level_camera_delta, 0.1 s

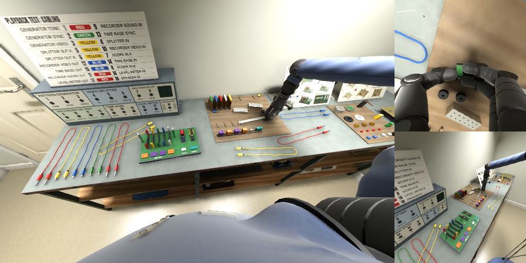R 535 694 675, 0 100 0, -89 0 -46, 7, tips 0 -17 158, 15 13 159, -15 13 160. Base. Head -7 52. Camera 711, 0 79 62, 100 1 0

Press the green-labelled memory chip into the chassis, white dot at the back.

R500500500500500500493t500505497i500496498m500496498 B500500500
